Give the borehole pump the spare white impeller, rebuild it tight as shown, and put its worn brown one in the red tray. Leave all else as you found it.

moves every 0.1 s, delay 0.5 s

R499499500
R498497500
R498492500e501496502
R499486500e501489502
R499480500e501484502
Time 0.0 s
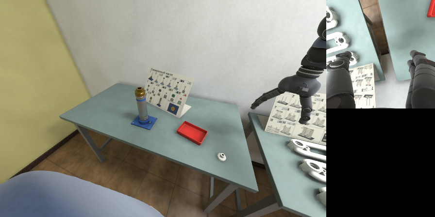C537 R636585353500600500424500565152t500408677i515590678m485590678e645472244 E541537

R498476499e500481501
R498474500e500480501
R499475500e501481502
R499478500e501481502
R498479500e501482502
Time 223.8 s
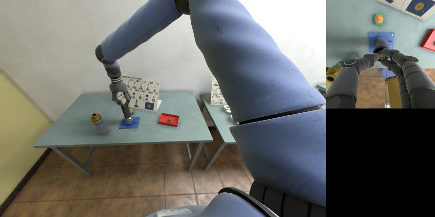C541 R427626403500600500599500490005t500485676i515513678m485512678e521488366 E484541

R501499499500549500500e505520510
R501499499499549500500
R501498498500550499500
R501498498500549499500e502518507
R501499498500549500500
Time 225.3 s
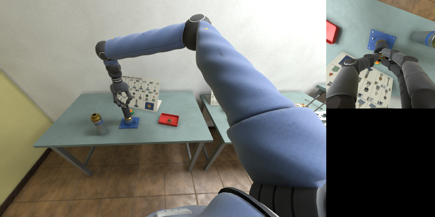C541 R429626403500600500401500483005t500485676i515512678m485512678e534517381 E484541

R499498498500532500500
R499499498500515500500
hold
hold
Rt500505498i500496498m500495498e498497499
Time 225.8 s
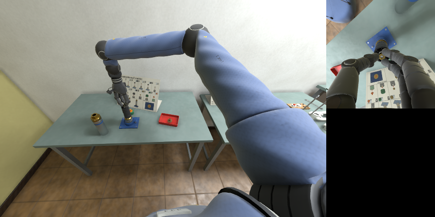C541 R428626402500600500424500565005t500485676i515512678m485512678e534523382 E484541

R500498498500499500500t500502499i500499499m500498499
Rt500499500i500501500m500501500e498496499
R499499499500496500500t500498500i500502500m500502500e497493498
R499498499500481500500t500496500i500503500m500503500e496487496
R500497499500465500500t500495500i500504500m500504500
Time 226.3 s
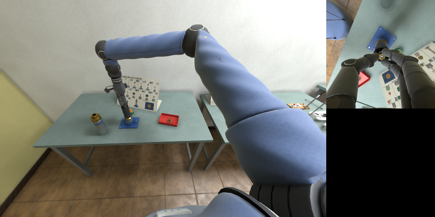C541 R428626402500600500446500584005t500485676i515512678m485512678e534524383 E484541

R500497500500457500500t500497500i500503500e497486495
R500498500500453500500i500503500m500503500
R499498500500452500500
R500499500500451500500e496486495
R500498500500451500500
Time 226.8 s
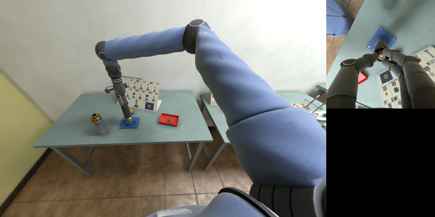C541 R428626402500600500435500576010t500483676i515515678m485515678e533518381 E484541

R499498500500451500500e494484493
R498499500500451501500
R498499500500453500500
R499498500500457500500
R499498499500459500500
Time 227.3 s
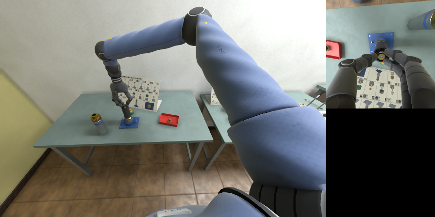C541 R428626403500600500400500499017t500480676i515519678m485519678e531510378 E484541

R499499499500456500500
R498499499500452500500
R497499498500450501500
R498498498500450501500
R499498499500449500500e488483488
